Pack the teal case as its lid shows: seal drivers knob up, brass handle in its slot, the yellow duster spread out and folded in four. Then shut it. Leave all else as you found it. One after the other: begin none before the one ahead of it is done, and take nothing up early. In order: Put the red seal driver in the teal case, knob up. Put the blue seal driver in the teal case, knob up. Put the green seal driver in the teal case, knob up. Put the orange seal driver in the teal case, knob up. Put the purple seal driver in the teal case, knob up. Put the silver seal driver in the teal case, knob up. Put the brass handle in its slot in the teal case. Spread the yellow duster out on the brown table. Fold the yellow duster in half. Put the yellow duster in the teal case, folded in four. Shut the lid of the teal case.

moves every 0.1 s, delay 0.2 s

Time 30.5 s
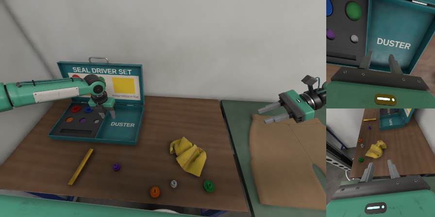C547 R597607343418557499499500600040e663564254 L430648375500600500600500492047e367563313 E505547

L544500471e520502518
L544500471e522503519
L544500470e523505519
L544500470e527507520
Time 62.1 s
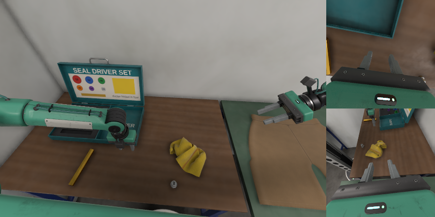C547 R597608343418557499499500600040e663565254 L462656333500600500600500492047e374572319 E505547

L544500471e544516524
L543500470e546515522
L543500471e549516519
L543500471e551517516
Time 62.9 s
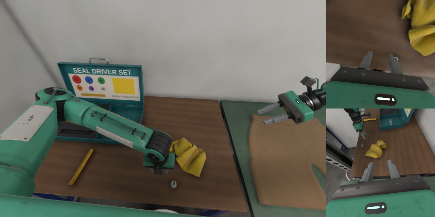C547 R597608343418557499499500600040e663565254 L501656307500600500600500492047e414586338 E505547

L515519489e519515497
L505521495e508513496
L501519498
L499510499
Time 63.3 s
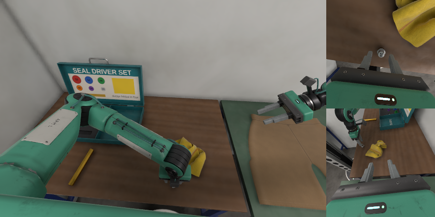C547 R597608343418557499499500600040e662565254 L514662299500600500600500492047e430593339 E505547

L499502499
hold
hold
hold
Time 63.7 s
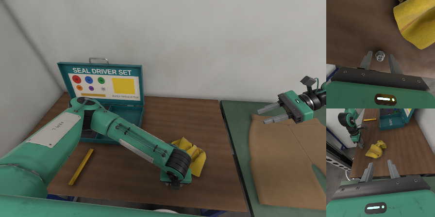C547 R597608343418557499499500600040e663565254 L514667299500600500600500492047e430596338 E505547

hold
L498499500
hold
L498500499
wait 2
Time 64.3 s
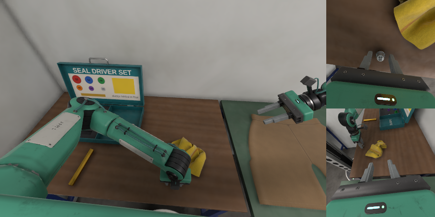C547 R597608343418557499499500600040e663565254 L514667299500600500600500492047e430596338 E505547

hold
L499499499500500500460
L499499499500500500460
L499499499500500500460
L499499500500500500480
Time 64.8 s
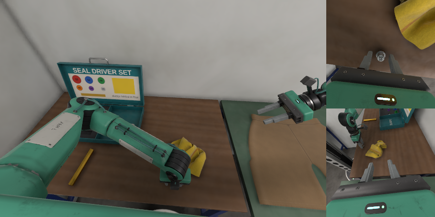C547 R597608343418557499499500600040e663565254 L514667299500600500600500492042e430596337 E505547

hold
hold
L499494499
L499485499
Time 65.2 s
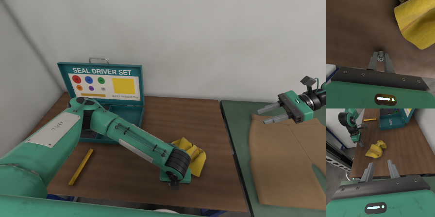C547 R597608343418557499499500600040e663565254 L514667299500600500600500492018e430596338 E505547

L496474502
L489464507
L477466516e472472505
L465480524e457474500
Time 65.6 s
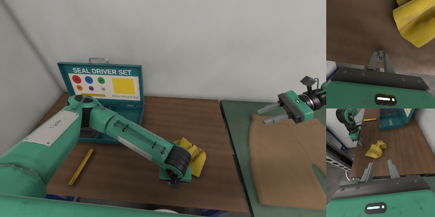C547 R597608343418557499499500600040e663565254 L513661300500600500600500492018e429593339 E505547

L459492529e448481493
L457498530e447485488
L457499531e450484485
L457500531e451486482
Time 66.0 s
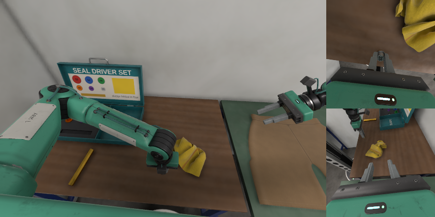C547 R597608343418557499499500600040e663565254 L500651309500600500600500492018e412583338 E505547

L458500531e454487480
L457500531e458485479
L457500531e462486478
L457500531e465488477
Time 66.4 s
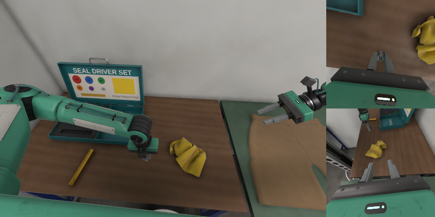C547 R597608343418557499499500600040e663565254 L482651324500600500600500492018e390576330 E505547

L457500531e468489477
L457500531e473491478
L457499531e476492479
L457499531e480493481
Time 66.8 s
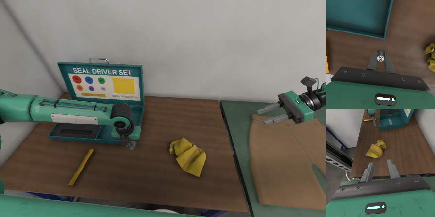C547 R597608343418557499499500600040e663565254 L463652338500600499600500492018e374571320 E505547

L458500531e483494483
L458500531e486495485
L457499531501500500500e489496487
L457499531e491497489
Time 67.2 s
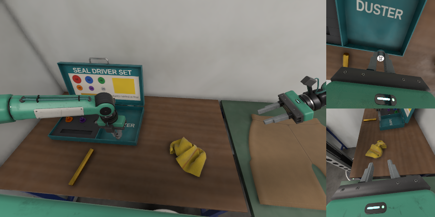C547 R597608343418557499499500600040e663565254 L444652352500600499600500492018e365567310 E505547

L457500531e494497493
L458500531
L459499530
L460499528
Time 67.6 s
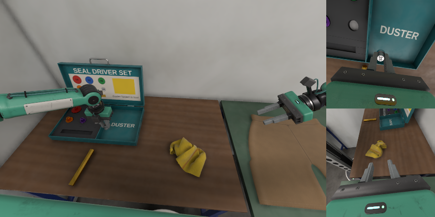C547 R597608343418557499499500600040e663565254 L426653366500600500600500492018e361566305 E505547

L467502523
L478506515
L489506507
L497503502
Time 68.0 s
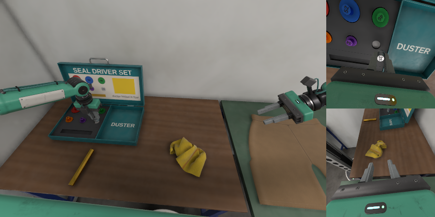C547 R597608343418557499499500600040e663565254 L409653379501600500600499492018e360566304 E505547

hold
hold
hold
hold
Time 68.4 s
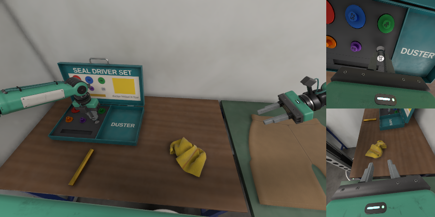C547 R597608343418557499499500600040e663565254 L406655381500600500600500492018e360567304 E505547

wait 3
L501506499
L501512500
L500513501e505502506
L500510500
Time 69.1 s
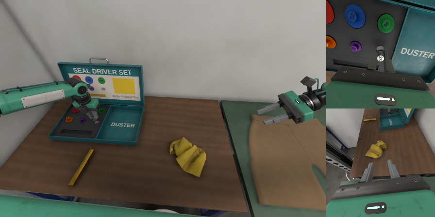C547 R597608343418557499499500600040e663565254 L406655381500600500600500492018e361568305 E505547

L500507499
L500507499
hold
L500501499
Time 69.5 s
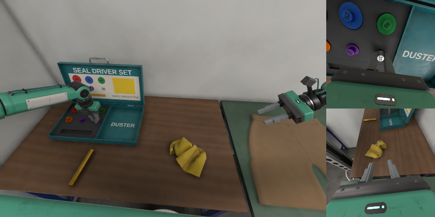C547 R597608343418557499499500600040e663565254 L406661381500600500600500492018e362569306 E505547

hold
hold
L500499499500500500522
hold
hold
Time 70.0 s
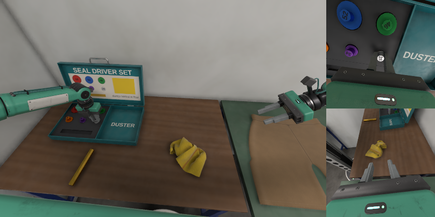C547 R597608343418557499499500600040e663565254 L406662381500600500600500492018e362569307 E505547

hold
L500498499500500500504
L500490497
L500483493
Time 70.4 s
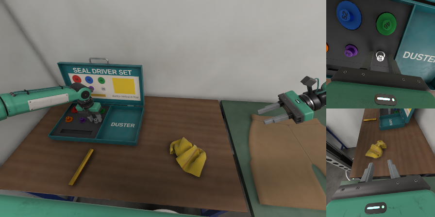C547 R597608343418557499499500600040e663565254 L406662381500600500600500492040e362569307 E505547

L500483478500501500500
L500488462500502500500
L500494452500503499500
L500499449500503499500e481494469
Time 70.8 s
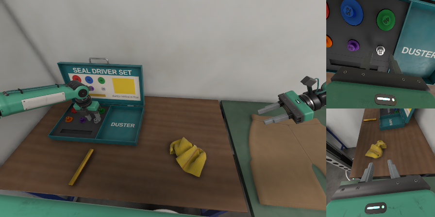C547 R597608343418557499499500600040e663565253 L407657377500600500600500492044e359567303 E505547

L500501449500503500500
L501500449499504500500
L501501448499503500500
L500501448500503500500
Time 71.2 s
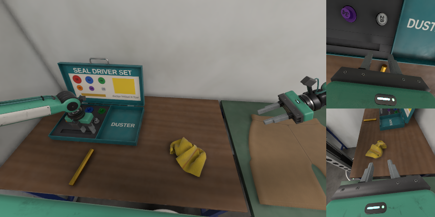C547 R597608343418557499499500600040e663565254 L407656356500600501599500487044e351565289 E505547

L500500448500503500500
L500501450499503500500
L500505456499503500500
L501511463
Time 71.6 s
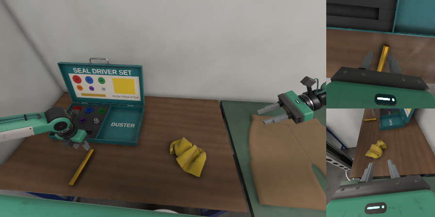C547 R597608344418557499499500600040e663565254 L407656333500600501598500482044e345564273 E505547

L500517475500502500500
L500522486
L500522495
L500518498
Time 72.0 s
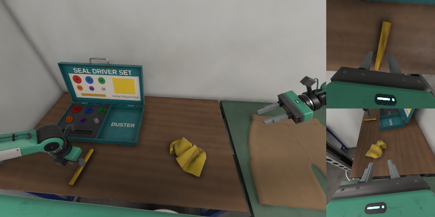C547 R597608344418557499499500600040e663565255 L407661318500600500598500479044e342563265 E505547

L500509499
L499502499
hold
hold
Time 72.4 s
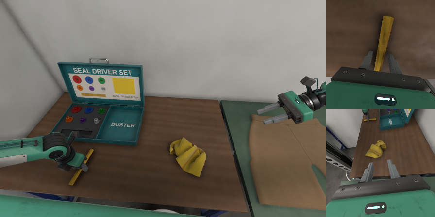C547 R597608344418557499499500600040e663565254 L407669316500600500598500478044e343565267 E505547

L501498501
L501497503500500500460
L501498502500500500460
L500499500500500500464
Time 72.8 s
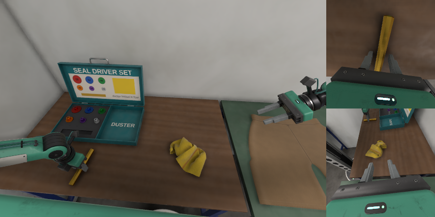C547 R597608344418557499499500600040e663565254 L407669316500600500598500478044e343565268 E505547

hold
L500498499
L500490499
L500479499
